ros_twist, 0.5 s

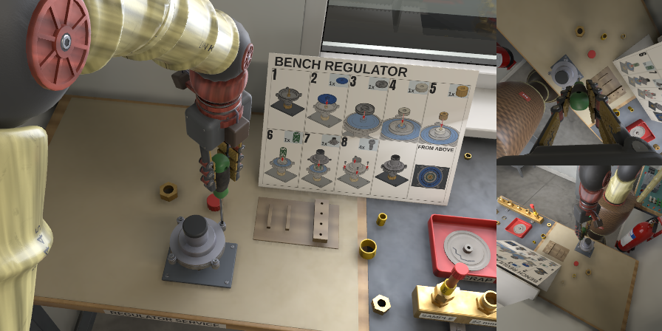R 481 -99 257, 4 4 -100, 78 -63 1, 30. Camera -37 -179 950, 61 4 -79, 7 -100 1

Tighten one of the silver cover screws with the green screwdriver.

twist: {linear: {x: 0.001, y: 0.001, z: -0.001}, angular: {x: 0.00, y: 0.00, z: 2.21}}
gripper: {position: 0.021}
